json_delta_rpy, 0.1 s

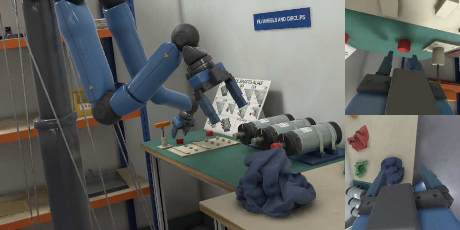R 506 -306 330, 43 -9 -90, -65 -72 -24, 94. L 187 687 50, -40 57 -71, -81 -58 -1, 50. Camera 595 -1547 562, -19 97 -18, 98 17 -11

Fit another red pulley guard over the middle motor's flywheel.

{"left": {"position": {"x": 0.3, "y": 0.1, "z": -7.3}}}
